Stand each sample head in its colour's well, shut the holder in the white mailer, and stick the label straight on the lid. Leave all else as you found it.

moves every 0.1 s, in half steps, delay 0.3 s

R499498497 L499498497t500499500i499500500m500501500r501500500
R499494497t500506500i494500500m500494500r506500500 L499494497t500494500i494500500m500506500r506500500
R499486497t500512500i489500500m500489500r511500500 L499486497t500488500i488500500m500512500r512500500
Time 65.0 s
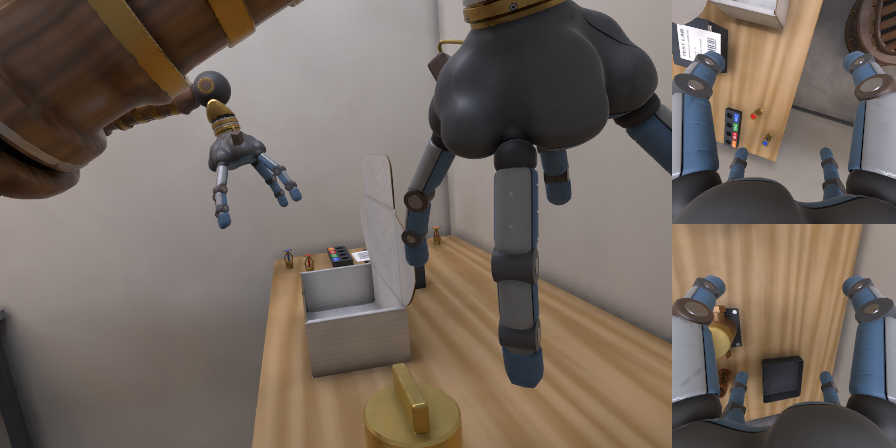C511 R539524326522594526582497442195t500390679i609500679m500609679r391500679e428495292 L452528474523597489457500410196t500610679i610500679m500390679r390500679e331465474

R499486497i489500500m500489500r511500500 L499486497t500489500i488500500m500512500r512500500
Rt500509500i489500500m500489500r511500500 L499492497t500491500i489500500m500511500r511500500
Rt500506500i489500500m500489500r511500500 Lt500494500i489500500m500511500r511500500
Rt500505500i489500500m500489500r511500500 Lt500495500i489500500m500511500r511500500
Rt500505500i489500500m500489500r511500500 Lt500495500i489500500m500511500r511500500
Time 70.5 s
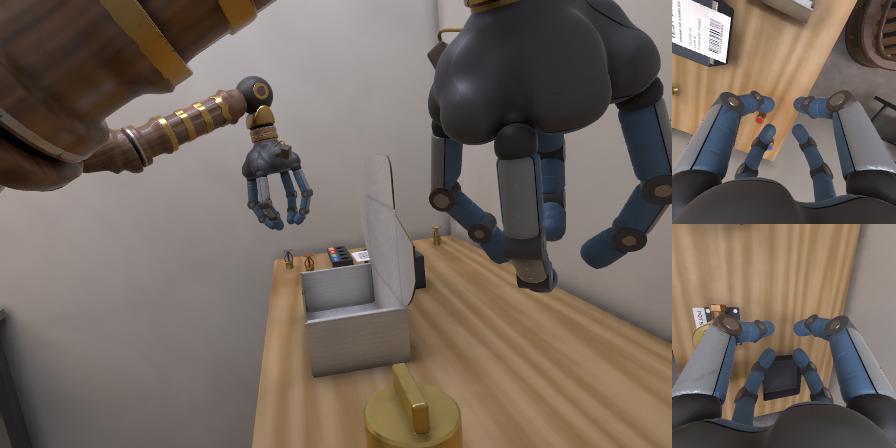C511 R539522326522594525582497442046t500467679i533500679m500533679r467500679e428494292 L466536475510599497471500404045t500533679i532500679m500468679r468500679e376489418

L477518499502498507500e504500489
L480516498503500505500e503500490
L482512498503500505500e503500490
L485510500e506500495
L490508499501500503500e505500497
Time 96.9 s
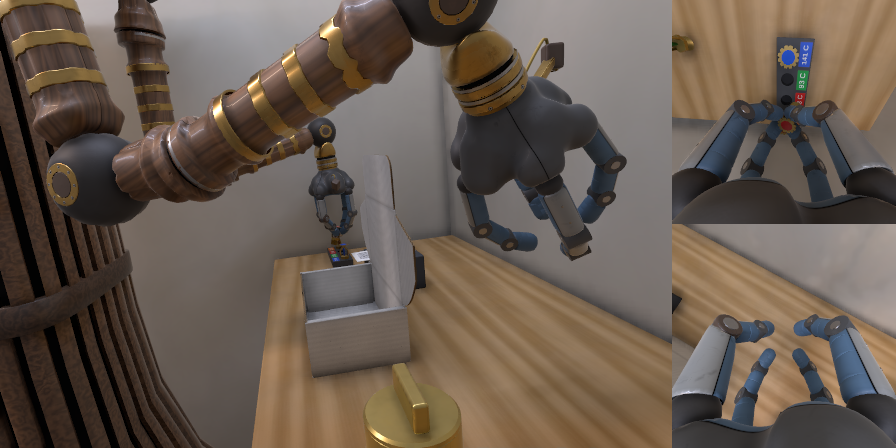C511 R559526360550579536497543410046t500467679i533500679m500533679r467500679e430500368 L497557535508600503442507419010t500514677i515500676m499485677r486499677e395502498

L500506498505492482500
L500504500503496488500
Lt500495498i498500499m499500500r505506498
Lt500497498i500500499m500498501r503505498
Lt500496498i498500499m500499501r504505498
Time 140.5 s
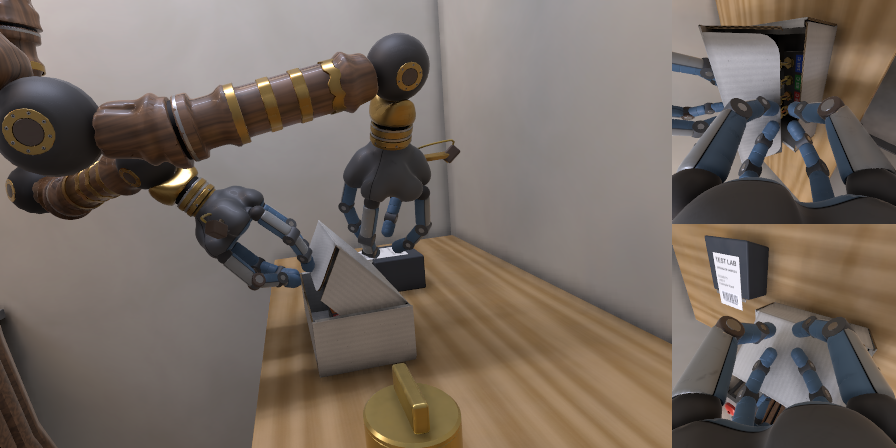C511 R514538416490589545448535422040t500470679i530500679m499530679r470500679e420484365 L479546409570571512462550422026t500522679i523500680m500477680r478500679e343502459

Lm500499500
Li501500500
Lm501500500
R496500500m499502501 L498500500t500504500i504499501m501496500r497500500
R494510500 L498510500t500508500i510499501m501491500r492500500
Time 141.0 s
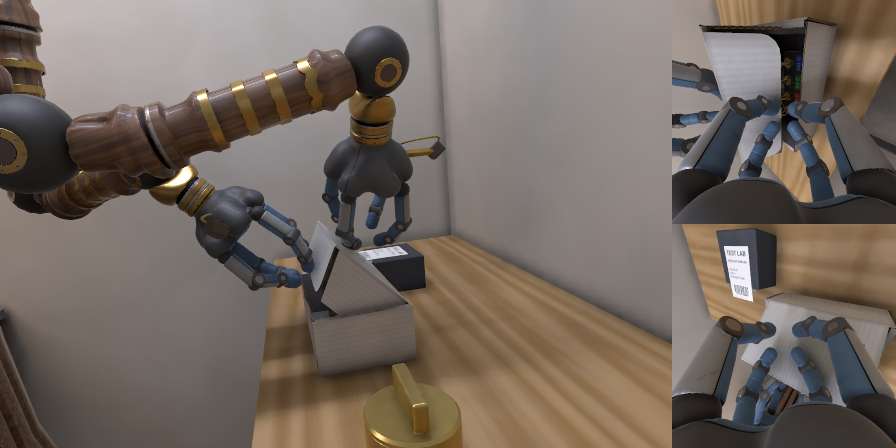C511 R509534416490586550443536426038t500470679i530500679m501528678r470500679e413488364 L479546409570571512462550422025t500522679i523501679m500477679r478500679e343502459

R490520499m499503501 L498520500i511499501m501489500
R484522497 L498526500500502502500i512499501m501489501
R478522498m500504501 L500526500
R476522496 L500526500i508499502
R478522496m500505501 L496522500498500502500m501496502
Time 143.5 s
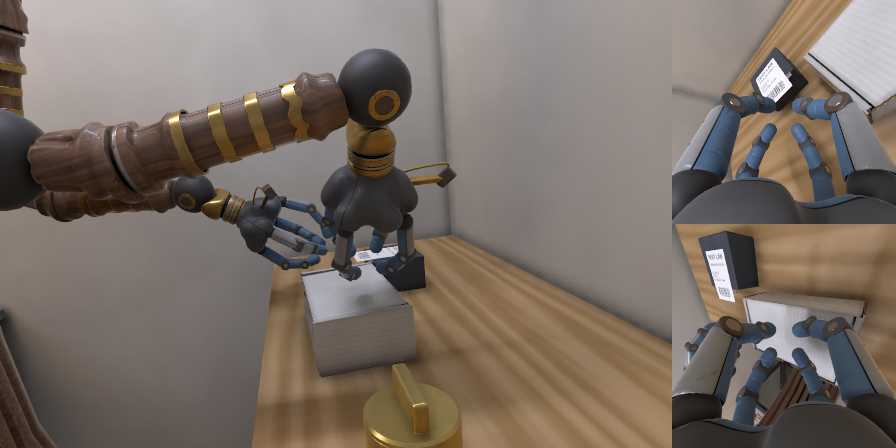C511 R509542402494582556436540434042t500470679i530500679m500531680r470500679e409491358 L487551461585551511511503401040t500530679i530500679m500470679r470500679e323498462

R507494487 L508514499
R500498496
L498500500
hold
Lt500514500i493500500m500493499r507500500
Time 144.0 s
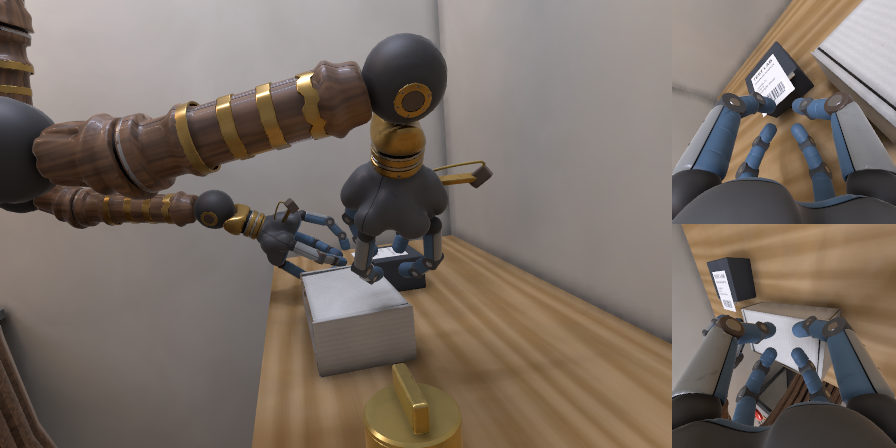C511 R515540393496580561432543440040t500470679i530500679m500530679r470500679e414489355 L495558463586550511513500401040t500530679i530500679m500470679r470500679e332500460

Lt500517501m500492500
Lt500518502i493500500m500491500r507500500
Lt500520502m500489502
Lt500520501m500488502
Lt500519499m500488501
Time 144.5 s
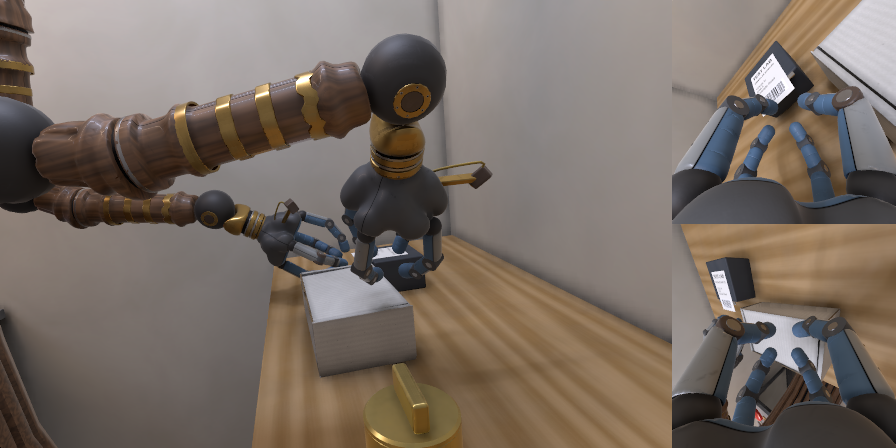C511 R515541393496580560432543440040t500470679i530500679m500530679r470500679e413489355 L495558463586550511513500401059t500543679i525500679m500464679r475500679e332500460

Lt500519498m500489501
Lm500489500
Lm500488500
Lt500503500m500488500
Lt500504500m500488500
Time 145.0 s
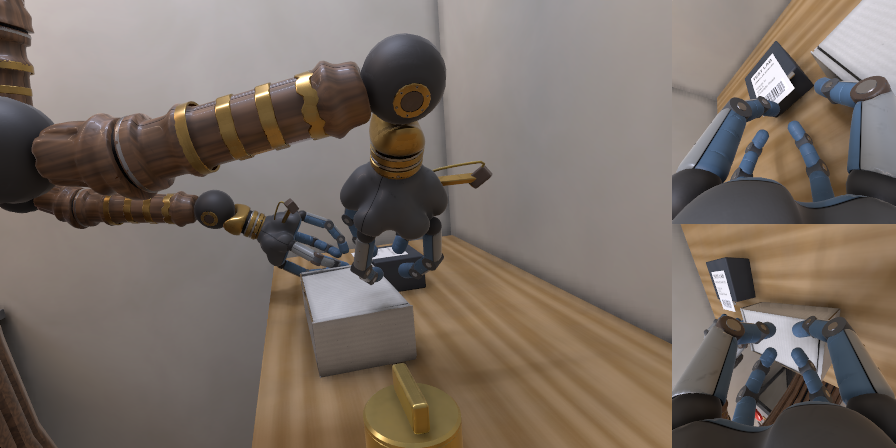C511 R515541393497580560432543440040t500470679i530500679m500530679r470500679e413489355 L495558463586550511513500401104t500572679i522500679m500449681r478500679e332500460

Lt500505500m500488499
Lt500506500m500489499
Rt500503500i498500500m500497500r503500500 L500498498t500505499m500490498
Rt500505500i495500500m500495500r505500500 L512498499t500503499m500493499
L524500502t500500499
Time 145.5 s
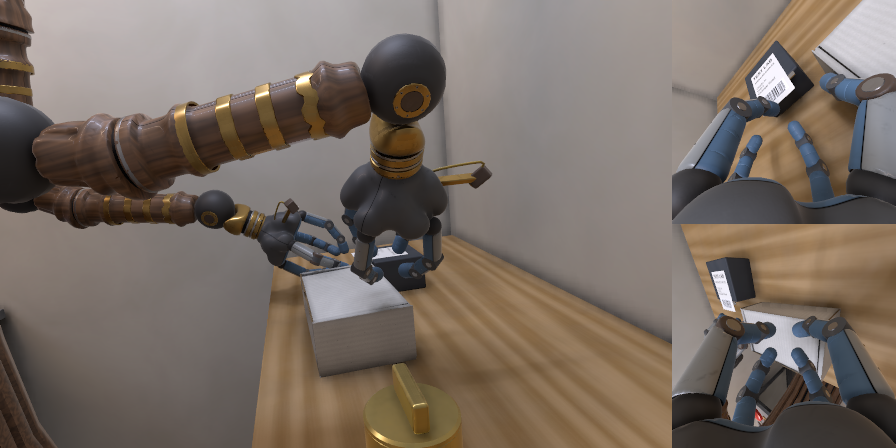C511 R515541393497580560432543440040t500470679i530500679m500530679r470500679e413489355 L495558463586550511513500401127t500578679i522500679m500431680r478500679e332500460

Rt500503499i496500498m500496498r505500498 L530500504t500497500
Rt500508496i488500494m500488494r513500494 L532500504t500494501
Rt500501500i499500500m500499500r500499500 L530500502t500493501
Rt500499501 L526500502t500494502
Rt500496502 L514498501t500500501
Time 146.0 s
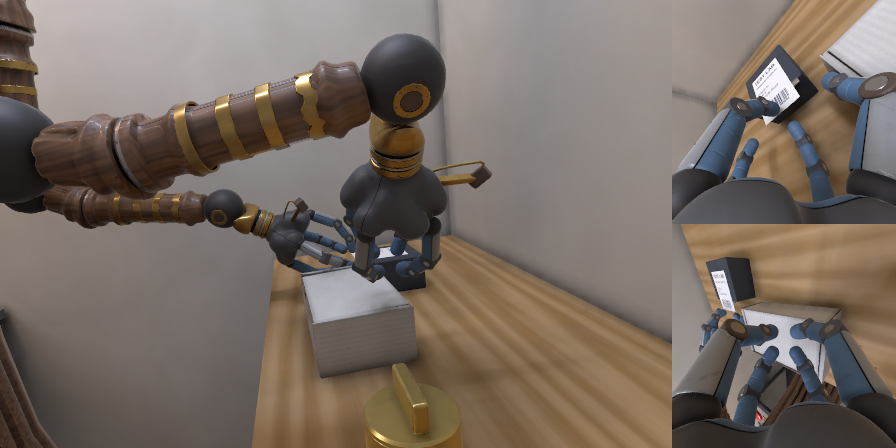C511 R515541393497580560432543440030t500476678i525500678m500525678r476500678e413489355 L501558464586550511513500401136t500578678i522500679m500423679r478500679e337501460

Lt500503500
Lt500504499
Lt500503499
Lt500504499
Lt500506499
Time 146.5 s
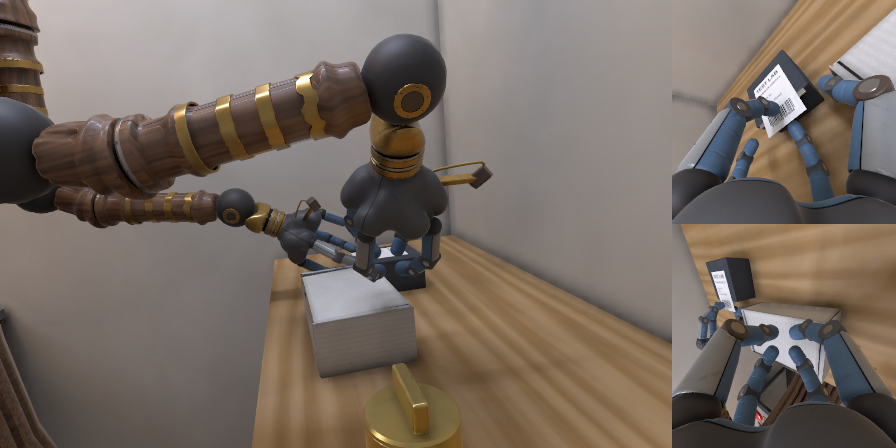C511 R515541393497580560432543440029t500476679i524500678m500524678r475500679e413490355 L505559464586550511513500401132t500575680i522500679m500423679r478500679e343502460

Lt500506499
Lt500506499
Lt500503500
Lt500500501
Lt500496501
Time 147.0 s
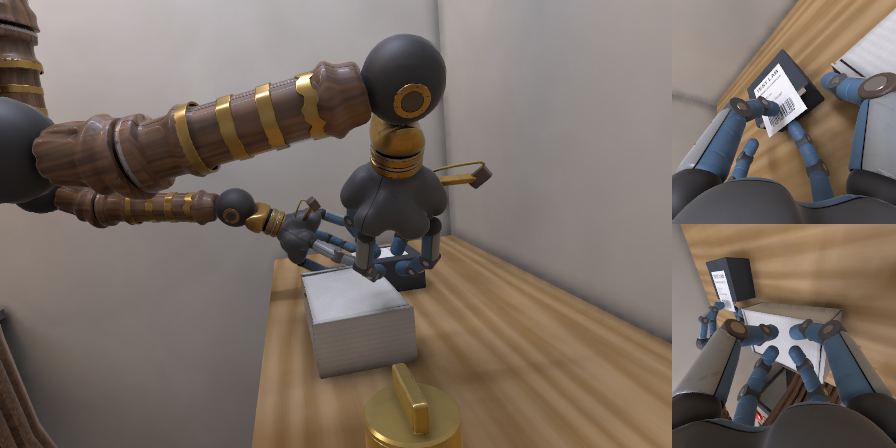C511 R515541393496580560432543440029t500476679i524500678m500524678r475500679e413490355 L505559465586550511513500401137t500580678i522500679m500423679r478500679e343502460

L498498498t500493501
Lt500492501i493500500r507500500
Lt500496501
Lt500501500i493500500r507500500
Lt500504499i493500499r507500499
Lt500504499i493500499r508500499
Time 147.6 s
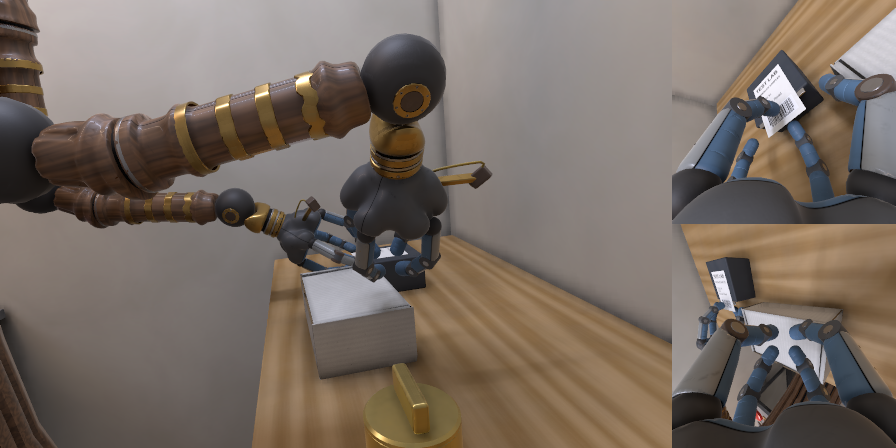C511 R515541393497580560432543440029t500476679i524500678m500524678r475500679e413490355 L505559464586550511513500401132t500575679i521500679m500423679r479500679e342502460

Li493500498r508500498
hold
Li496500499
Li493500498r505500498
Li490500496r507501496
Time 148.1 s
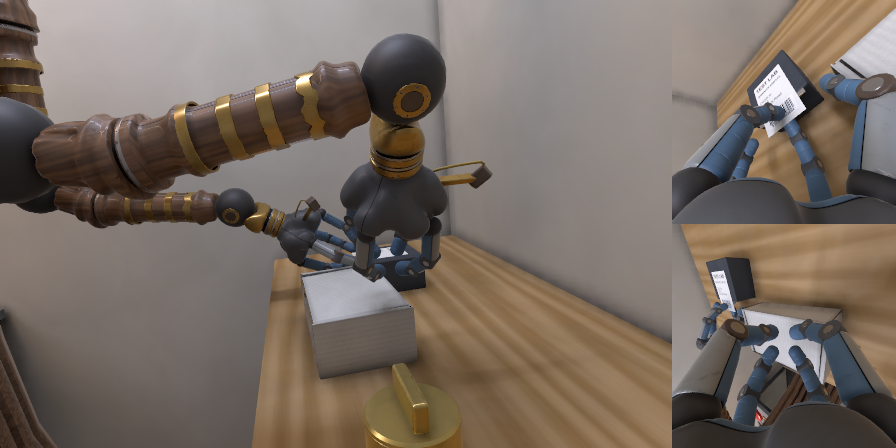C511 R515541393497580560432543440029t500476679i524500678m500524678r475500679e413490355 L505559464586550511513500401134t500577679i511500678m500423679r490500679e342502460

Li489500495r509501495
Li487500493r511501493
Li488500492r512501492
Li490499494r513501492
Li492499494r515501491
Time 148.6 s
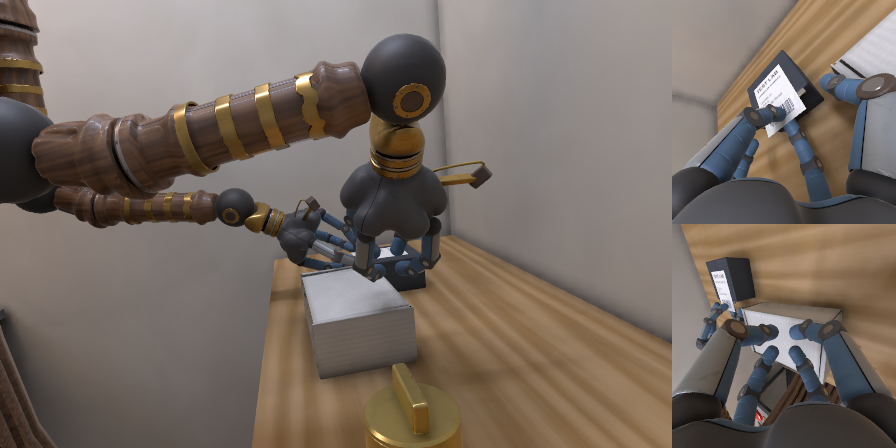C511 R515541393497580560432543440029t500476679i524500678m500524678r475500679e413489355 L505558464586550511513500401134t500577679i509500679m500423679r490500679e342502460

L498494498
L498482498
L498472500
L498466500
L502464500
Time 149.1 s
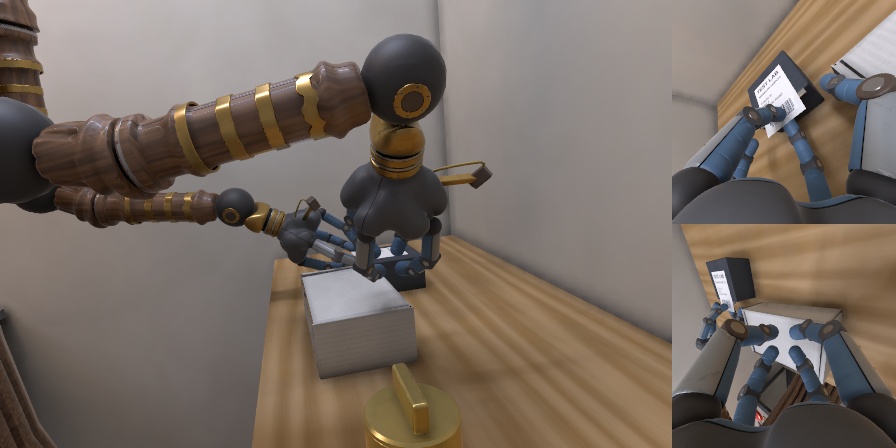C511 R515541393497580560432543440029t500476679i524500678m500524678r475500679e413489355 L505558464586550511513500401134t500577679i509500678m500423679r492500678e342502460

L508462499i496500498r496500502
L512460501i493500497r493499503
L512458501i491500496r491499504
L512446497i491500496
L510428493r499500501
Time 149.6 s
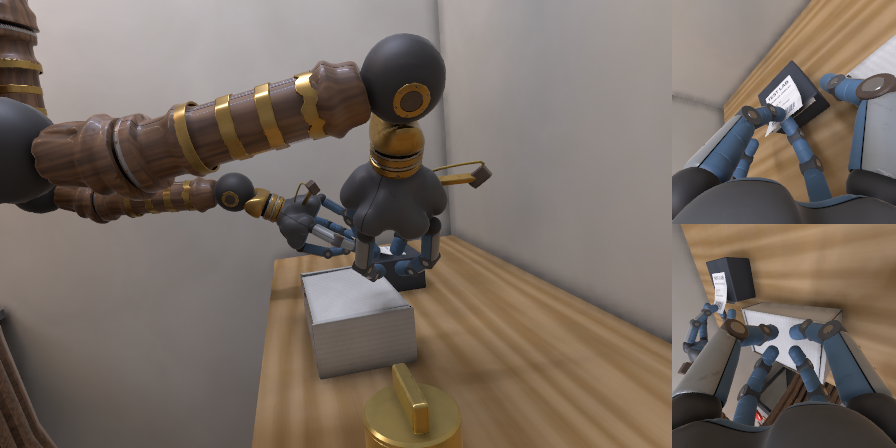C511 R515541393497580560432543440029t500476679i524500678m500524678r475500679e413490355 L506549464586550511513500401134t500577679i510500678m500423679r495500676e342502460

L498432470i498500499r506500498
L481458433
L468482408
L465492402500498498500i506500502
L467494402500498498500i509500503
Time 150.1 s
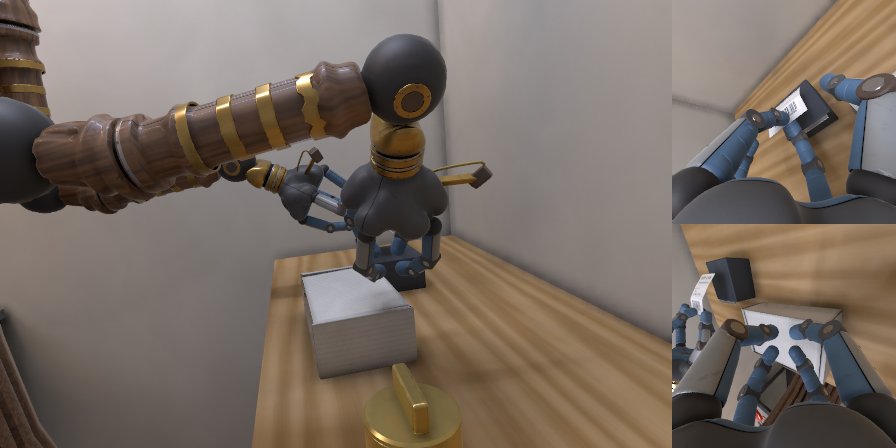C511 R515541393496580560432543440029t500476679i524500678m500524678r475500679e413490355 L509534462586550511513500401135t500577679i502500675m500423679r486499681e344502460

L465496402500498500500i509500503
L465496404i508500503
L465496404i500500501r502500499e512502501
L465496406500498500500i496500499r503500498
L468496410i494500498r504500498
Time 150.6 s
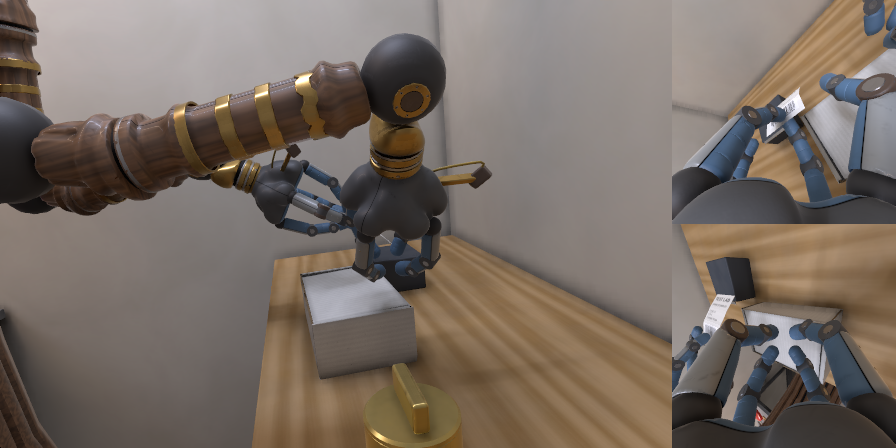C511 R515541393497580560432543440029t500476679i524500678m500524678r475500679e413489355 L500531435586550512514500401135t500577679i510500678m500423679r491499679e340501458

L477504431r504500498
L485520463i494500497r505500498
L493522488i491500495r505501497
L498510498i489500494r505501497
Li487500492
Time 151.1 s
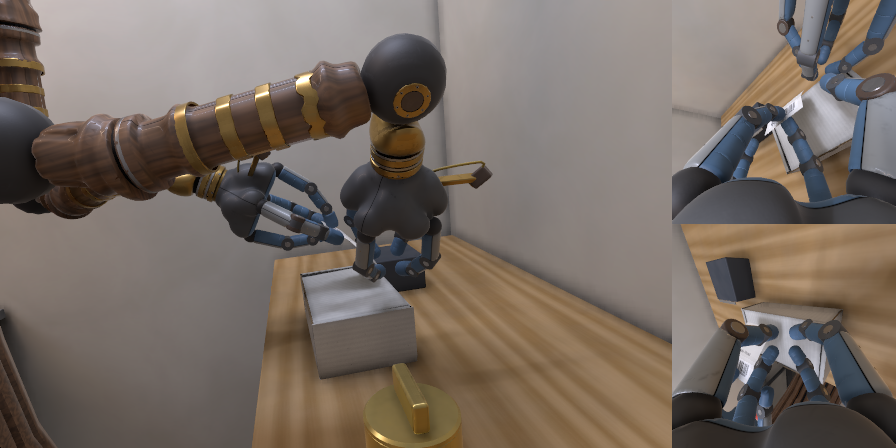C511 R515541393497580560432543440029t500476679i524500678m500524678r475500679e413490355 L492531411586550514516500401135t500577679i511500679m500423679r493499677e344502457

Li485500491
Li485500491r506500497
hold
L498498502
hold
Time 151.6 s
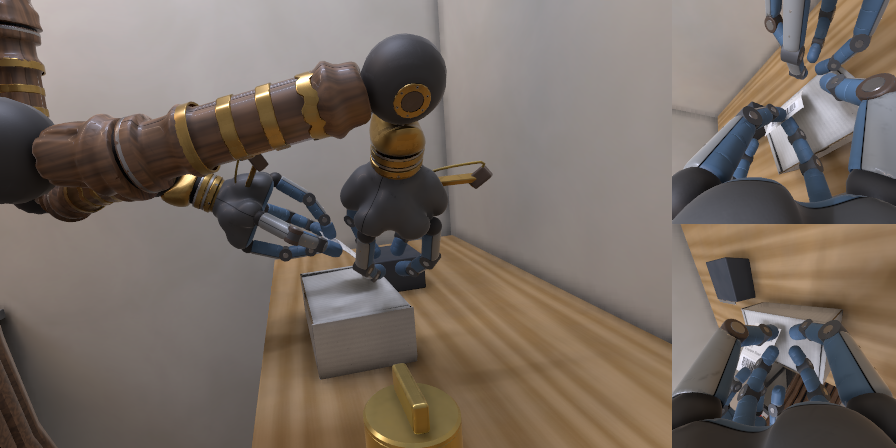C511 R515541393497580560432543440029t500476679i524500678m500524678r475500679e413490355 L491534409586550513516500401135t500577679i509500678m500423679r493500677e344502457

Li499499499
L496498502
hold
L498500502i496499497
L498502500i494499496
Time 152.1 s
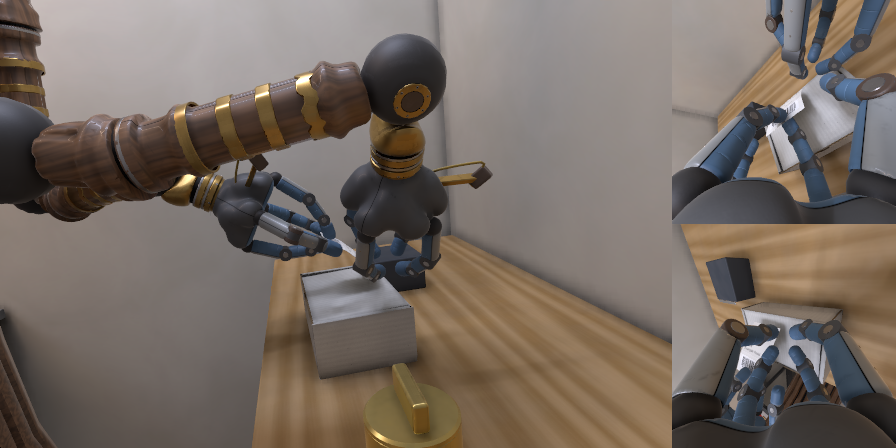C511 R515541393497580560432543440029t500476679i524500678m500524678r475500679e413490355 L492534409586550513516500401135t500577679i508500678m500423679r492500678e344502457

L498512500i492500495
R498498502 L496522500500498500500
R493502517 L496524500
R488506533498498498500 L494522500
R483508547498496496500 L488520499
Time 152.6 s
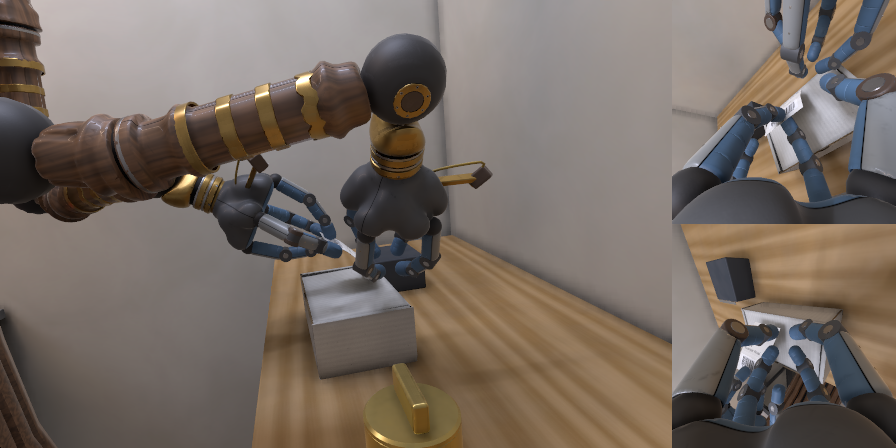C511 R515541393497580560432543440029t500476679i524500678m500524678r475500679e413490355 L491535410586550513516500401135t500577679i510500678m500423679r494499678e344502457

R480510556500494496500 L482522499
R480512556500494496500 L482524499
R480512554498496498500 L486524497
R481514549498496498500 L488522497
R483516541500496498500 L490520499
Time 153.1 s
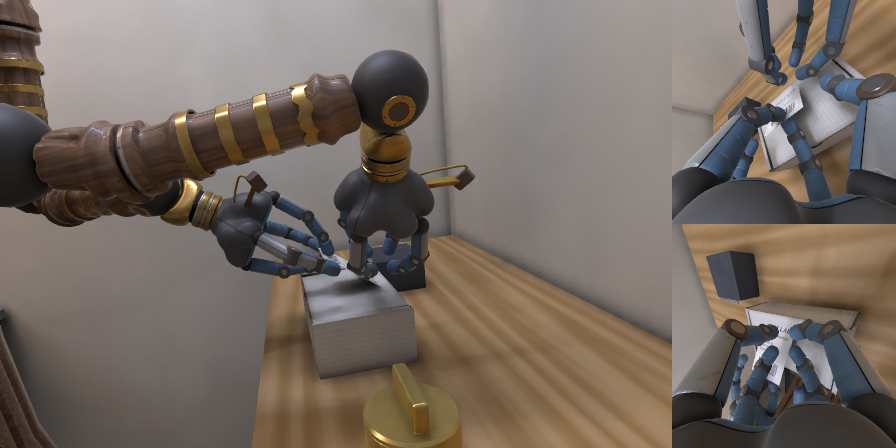C511 R513543402496580559435543438029t500476679i524500678m500524678r475500679e411491357 L489542409585550514517500401135t500577679i510500678m500423679r494500678e342502457

R486520527 L496512500
R487520515 L500504500
R488518507 L502500500
R490516503 L504500502
R492510501
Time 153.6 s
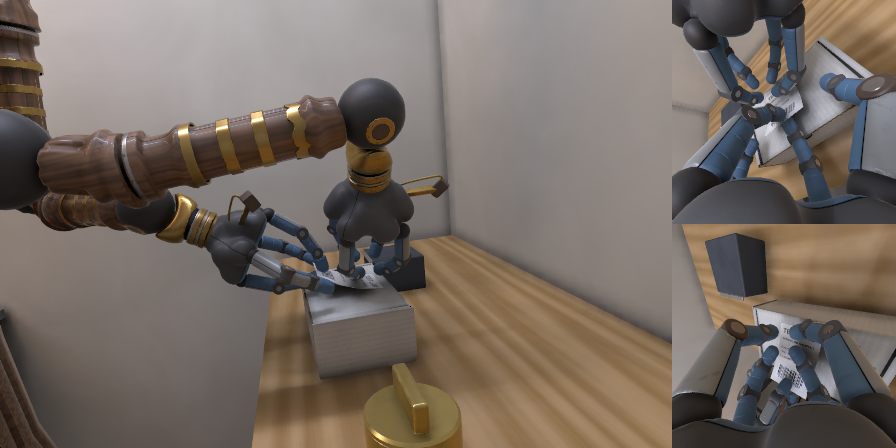C511 R508548414495581558438543435029t500476679i524500678m500524678r475500679e408491360 L487548409585550514516500401135t500577679i510500678m500423679r494500678e341502458

hold
R496504502i502502501m500503501 Li495500499
Ri503502502m500504502 Li493500498
Li507500501r501500500
Ri504502502m501505502 Li507500501r501500500
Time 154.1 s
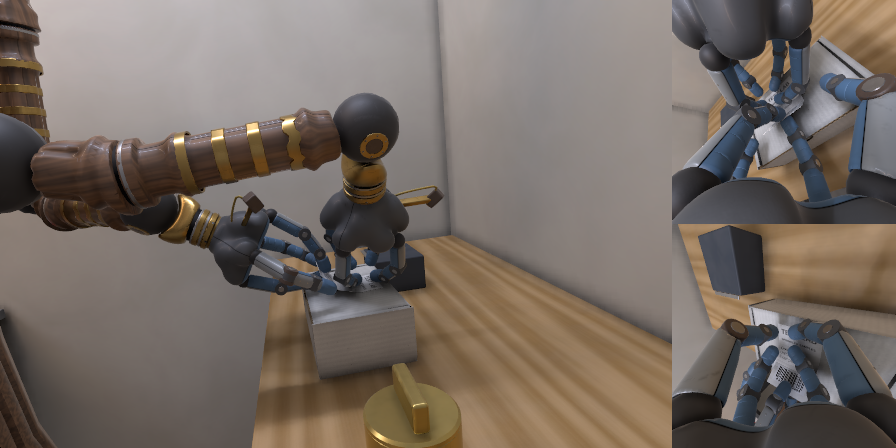C511 R507551415496581559438544435027t500476679i523499678m500522677r475500679e406492359 L488548409585550514516500401135t500577679i510500678m500423679r494500678e342502458

Rm501505503 Li507500501r500500499
Ri504503502m501506503 Li507500501r499500500
Ri505503503 Li507500500
Li507500500
Ri505503503m501507503 Li507500500
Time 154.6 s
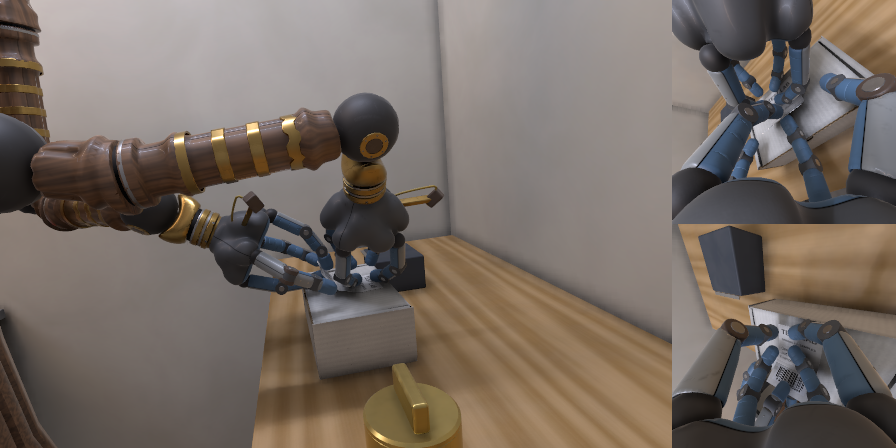C511 R507551415496581558438544435027t500475679i523499678m500523678r475500679e406492360 L488548409585550514516500401135t500577679i516500680m500423679r494500678e342502458

Ri505503503 Li505500499r501500500
Ri506503503m501507503 Li502500499
Li500500498
hold
R496506500i507502502m501507503
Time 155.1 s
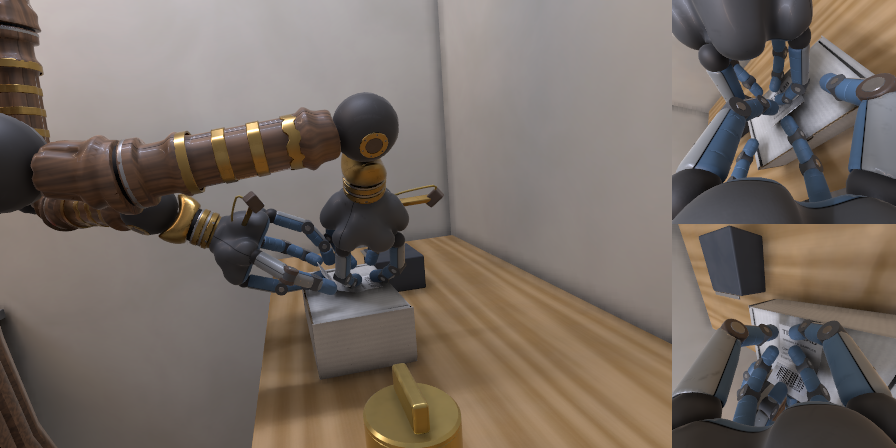C511 R507551415496581558438544435028t500475679i523500678m500523678r475500679e406492360 L488548409585550514516500401135t500577679i524500680m500423679r493499678e342502458

hold
L498498500
Ri507502503 L496494498
Ri507502503m501508503 L492492499
L484490497
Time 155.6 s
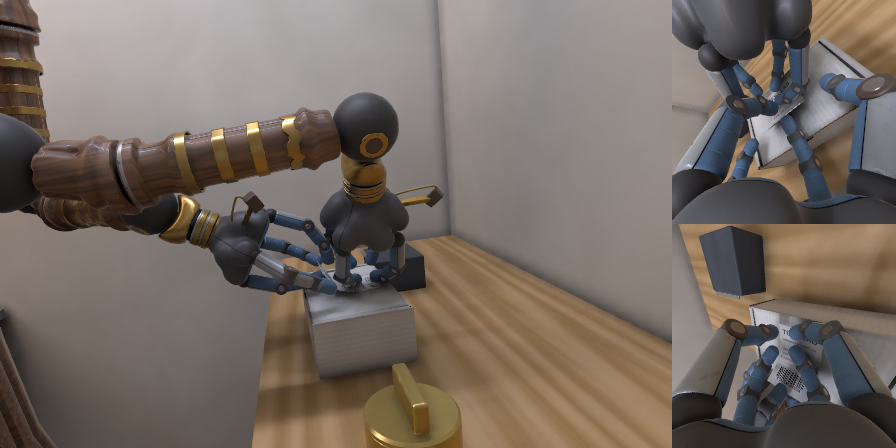C511 R507551416496581559438544435029t500475679i524500678m500524678r475500679e406492360 L488548409585550514516500401135t500577679i525500678m500423679r494499678e342502458

Ri508502503 L476486496
Rm501508503 L464484495r505500497
R496504500m503507503 L451484493
R498494498i508500504 L443480494502504504500
R498484496i509500504m506506503 L440474498505510508500
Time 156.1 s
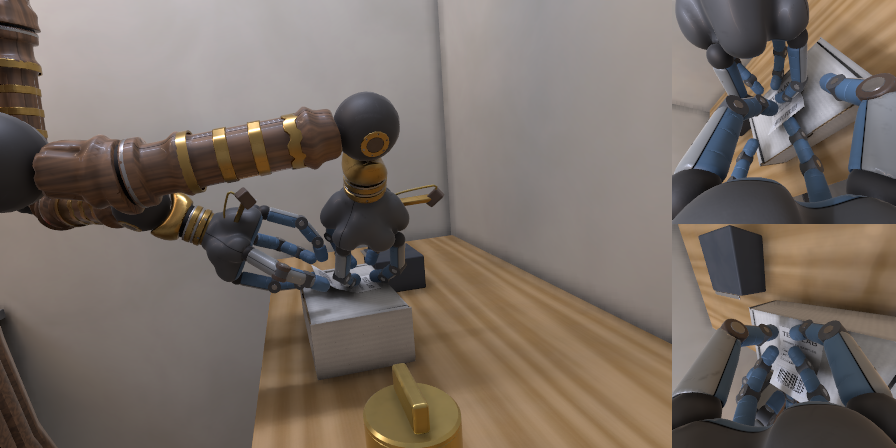C511 R507550416495581558438543435030t500475679i524501678m498525679r475500679e407492360 L485546409585550514516500401135t500577679i525500678m500423679r487499682e340501458

R481486493 L442474506505510510500
R464494495i499499499m500496498 L449476516505510510500
R472510496i494499497m498494497 L456478525505510510500
R490520499i493499497 L460478533505510510500
R498516500 L467478540505510510500
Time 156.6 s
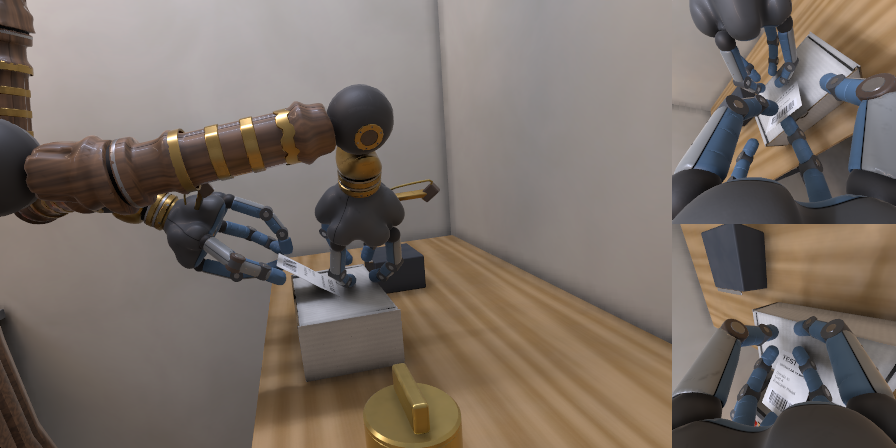C511 R504548414496581558438543435036t500475679i532502682m502531682r475500679e405493359 L470541409583555510510503401135t500577679i525500678m500423679r493499678e327500462

Rm500499500 L471480546505508510500e470488524
R498494500 L475482550505508508500e474488526
R492482501m502501501 L479482550505508508500
R462482495 L483482547502506506500
R433494489 L487484543502504506500
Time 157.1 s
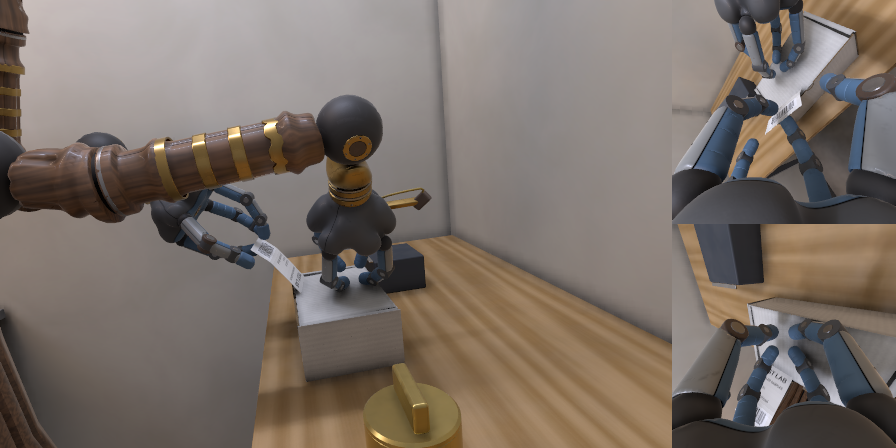C511 R502551414496581558438544435029t500475679i524499678m499524678r475500679e402494357 L460535419578562504499508400135t500577679i525500678m500423679r493499678e316496468

R449510491 L489488537502504504500
R482520497 L492492529502502504500
R500518498 L497496516502500502500
hold
R500490496i502500501
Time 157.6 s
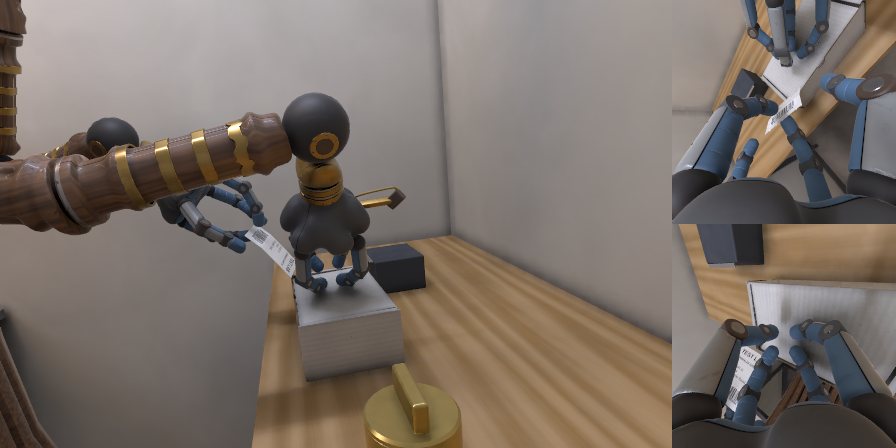C511 R492549413496581558438544435030t500476679i524500679m500525679r475500679e393498353 L456531430575566501493510401135t500577679i525500678m500423679r493499678e309493473

R499472490i503500502 L498500498500500500500
R500452472502502498500
R501442454502506498500
R502444438502508498500
R503450428502510498500
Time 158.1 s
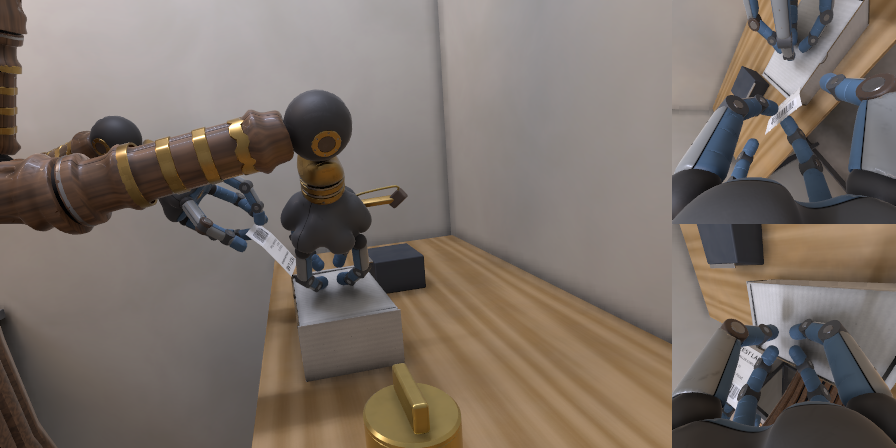C511 R493547411496581559438544435029t500476679i525500679m500524679r475500679e393497353 L456531432574567502493511401135t500577679i525500678m500423679r493499678e309493473

R507454421502512498500
R507454421502512498500
R505456425502510498500
R504460436502510498500
R503470452502508500500 L498498500
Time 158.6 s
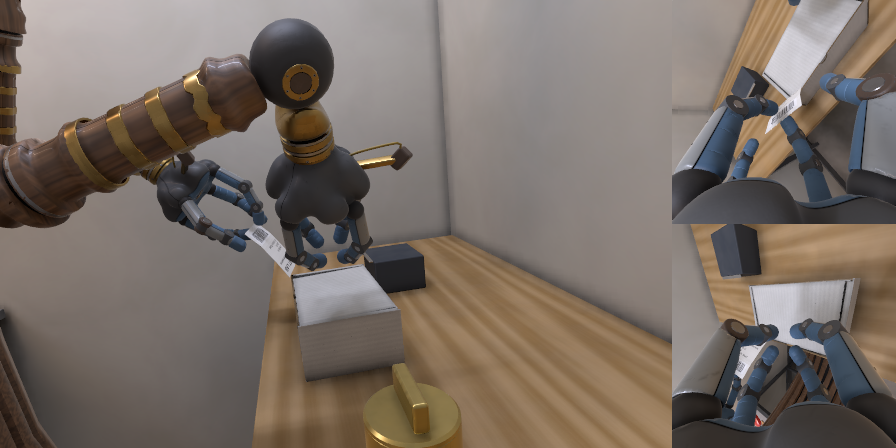C511 R494534395503580560434546441029t500476679i525500679m500525679r475500679e390499348 L456531432574567502493511401135t500577679i525500678m500423679r493499678e309493473

R502480466502504500500
R501488484
hold
hold
hold
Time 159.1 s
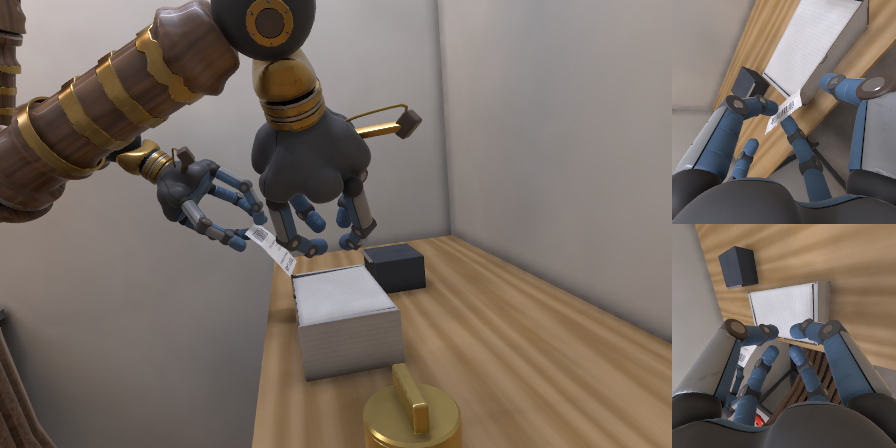C511 R496525378510579561430549448029t500476679i525500679m501525679r475500679e390499345 L456531432574567502493511401135t500577679i525500678m500423679r493499678e309493473

hold
hold
R509510509 L511500489498498500500
R519524521498496502500 L524500476498494498500
R530534528498494506500 L538500465498492498500
R538540533498492506500 L545500461496490498500
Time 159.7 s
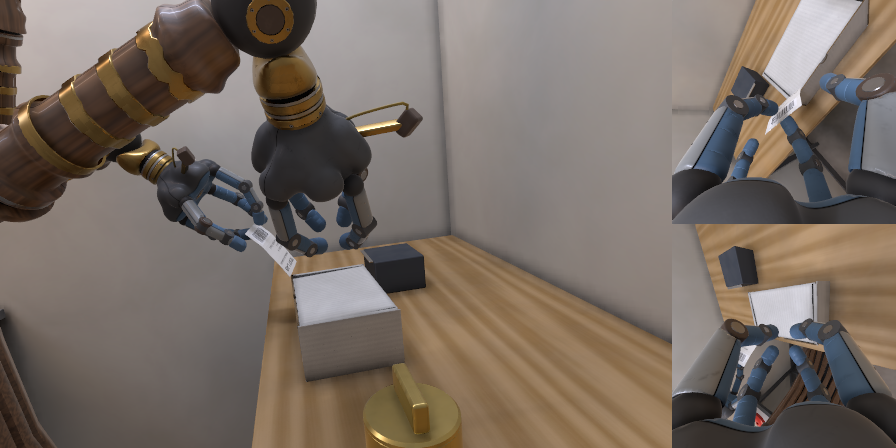C511 R496525378510579561430549448029t500476679i525500679m501525679r475500679e390499346 L456531432574567502493510401135t500577679i525500678m500423679r493499678e309493473

R538542533498492506500 L547500457494488498500
R536540534498494504500 L545500455494488496500
R528532528498494502500 L545500457494490496500
R519522521498496502500 L543500457494490498500
R509510511 L543498457496490498500
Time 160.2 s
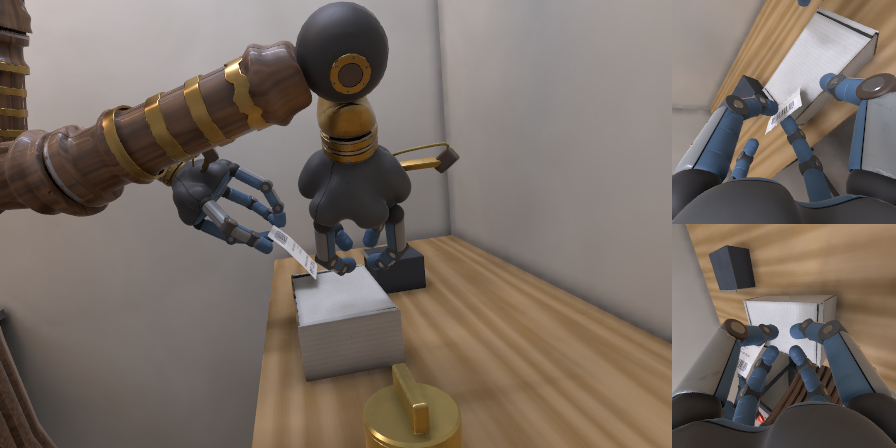C511 R505534386501579561431545443029t500476679i525500679m501525679r475500679e401495351 L467532423575566506501507400135t500577679i525500678m500423679r493499678e322498466

R500502504 L543500457496490498500
L536500465496492498500
L526498476496496498500
L513498487498498498500
hold
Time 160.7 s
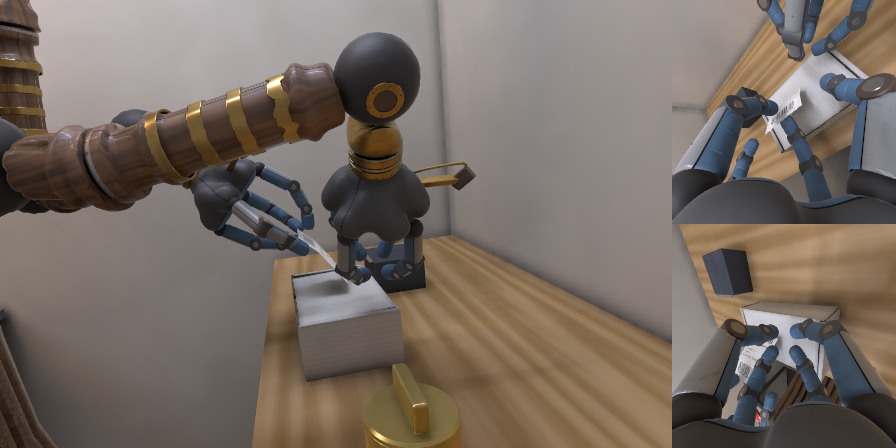C511 R510540391498580560431542441029t500476679i525500679m501525679r475500679e407493353 L481532410576565511513502401135t500577679i525500678m500423679r493499678e340501459

hold
hold
hold
hold
hold
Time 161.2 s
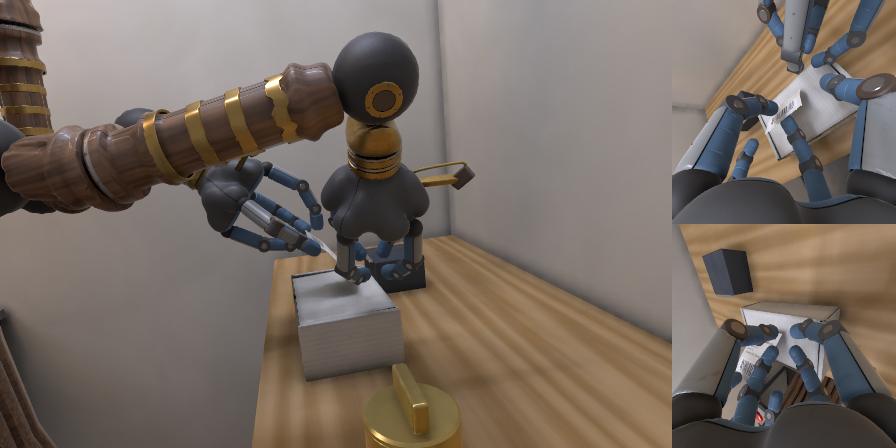C511 R510540391498580560431542441029t500476679i525500679m501525679r475500679e407493353 L484532408576564512515501401135t500577679i525500678m500423679r493499678e345502457

hold
Lt500480500m500515500r497501501
Lt500477500r505501496
Lt500478500m500515500
Lm500510500r508501494
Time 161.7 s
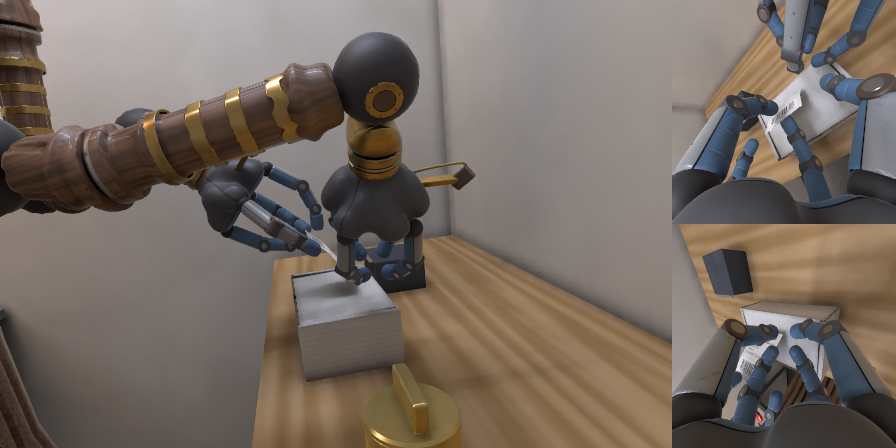C511 R510540391498580560431542441029t500476679i525500679m501525679r475500679e407493353 L484532408576564512515501401134t500577679i525500678m500423679r493499678e345502457

Lr508501494
Lt500499500r508500494
Lr506499494
hold
Lr499498498
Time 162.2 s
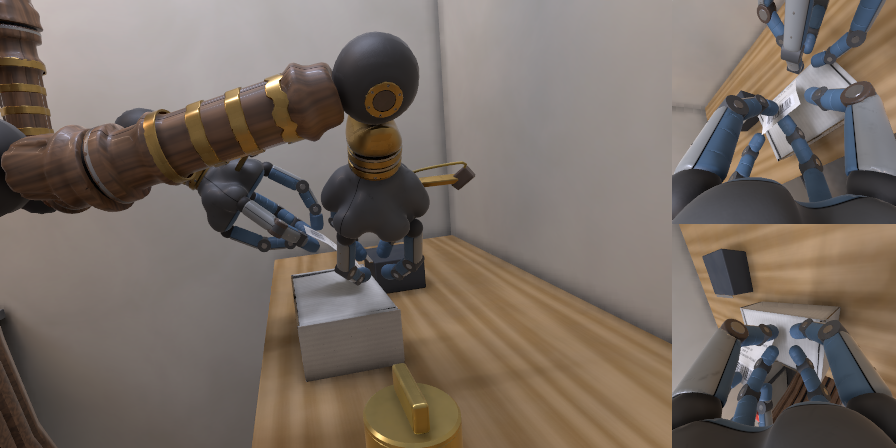C511 R510540391498580560431542441029t500476679i525500679m501525679r475500679e407493353 L484532408576564512515501401091t500552679i525500678m500441679r501501671e345502457

Lr496498500
Lr494499502
Lr493500504
Lr495502505
Lr499503503
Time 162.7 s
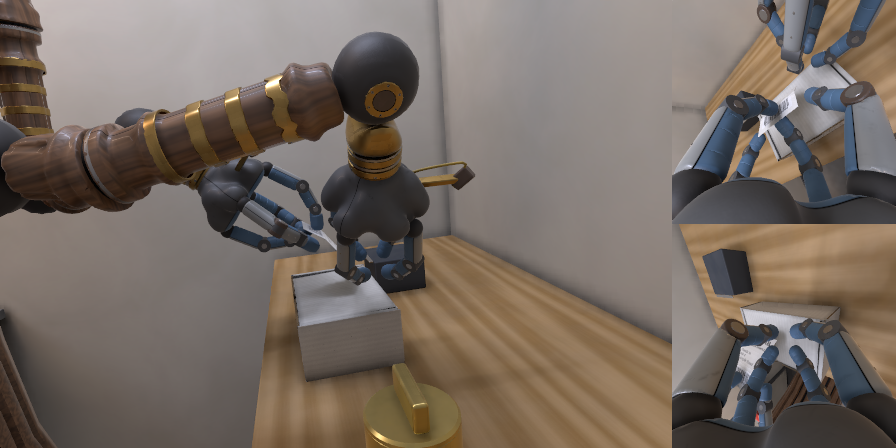C511 R510540391498580560431542441029t500476679i525500679m501525679r475500679e407493353 L484532408576564512515501401090t500552679i525500678m500442679r504499667e345502457

Lr505504499
Lr508503498
Lr509501496
Lr509498494
Lr505496495
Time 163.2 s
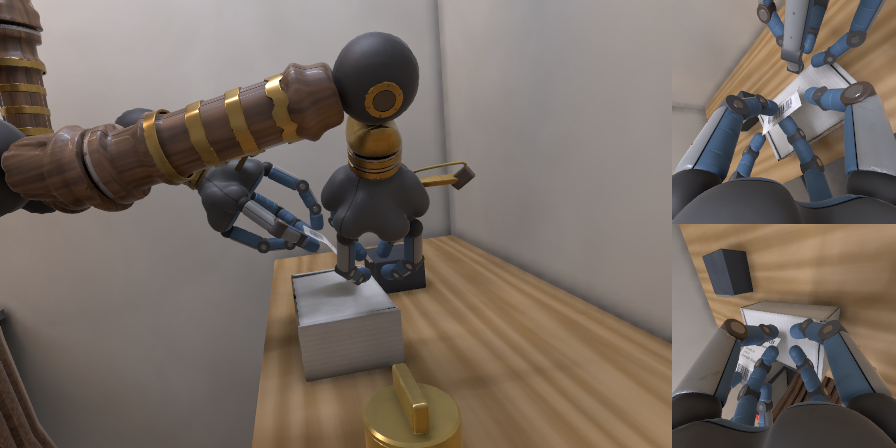C511 R510540391498580560431542441029t500476679i525500679m501525679r475500679e407493353 L484532408576564512515501401090t500552679i525500678m500442679r501502671e345502457

Lr498494499
Lr493494502
Lr493496502
Lr492500503
Lr492505504
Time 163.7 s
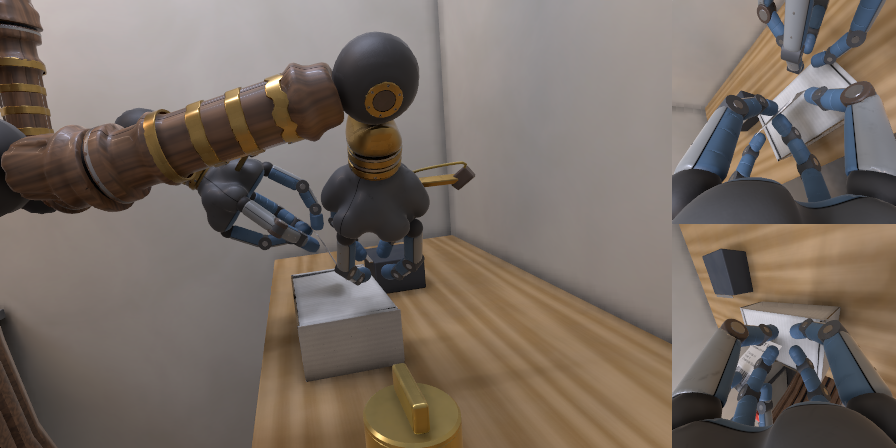C511 R510540391498580560431542441029t500476679i525500679m501525679r475500679e407493353 L484532408576564512515501401090t500552679i525500678m500442679r508498666e345502457

Lr493509505
Lr498511503
Lr507509498
Lr507504498
Lr508496497
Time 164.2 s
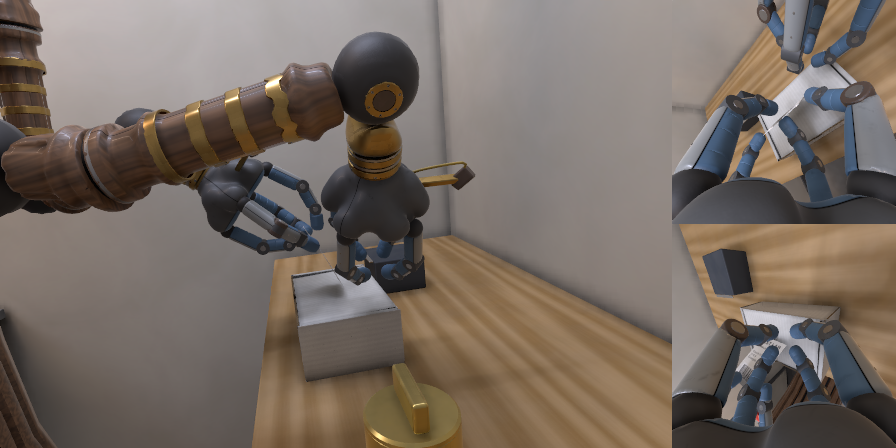C511 R510540391498580560431542441029t500476679i525500679m501525679r475500679e407493353 L484532408576564512515501401090t500552679i525500678m500442679r497502671e345502457

Lr509489495
Lr508489494
Lr505490494
Lr497492499
Lr493497502
